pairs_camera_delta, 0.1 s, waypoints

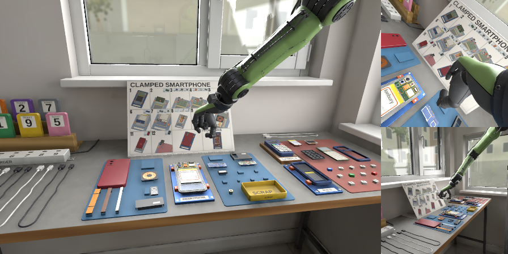R 44 31 759, -5 94 34, -57 -31 76, 18, tips 17 24 107, 17 70 108, 6 44 74, -10 40 66. Base. Camera 375, 2 -95 -32

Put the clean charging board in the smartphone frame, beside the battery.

position x=+23 y=+22 z=+6 rotation rx=-1.4 ry=+11.6 rz=+3.7 grip=+1 thumb thumb_x=+0 thumb_y=+0 thumb_z=-1 index index_x=+0 index_y=+0 index_z=+0 middle middle_x=+0 middle_y=+0 middle_z=-1 ring ring_x=+0 ring_y=+0 ring_z=+0 | base forward=+0 left=+0 turn_left=+0.0
